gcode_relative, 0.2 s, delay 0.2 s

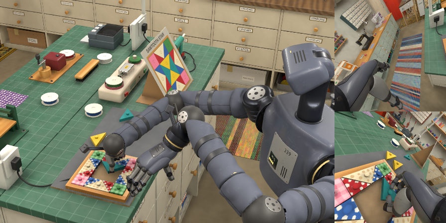R 547 -437 885, -1 -4 -100, -25 -97 4, 12, tips 18 27 106, 19 63 108, 6 45 62, -10 42 56, -22 42 51. L 537 -7 1171, 0 0 -100, -100 0 0, 96, tips 15 12 123, 21 -106 124, 4 -106 125, -13 -107 122, -28 -104 102. Camera 850 926 2064, -30 -78 -56, -94 35 1

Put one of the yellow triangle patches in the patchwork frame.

T1 G91 G1 X-1.9 Y-6.9 Z14.0 A0.1 B-0.4 C-1.5 S11.9
T1 M100 (thumb) 0.0 -1.2 -0.2
T1 M100 (index) -1.0 1.0 -1.0
T1 M100 (middle) 0.0 -0.2 3.4
T1 M100 (ring) 0.0 0.0 2.0
T1 M100 (little) 0.3 -1.4 4.4
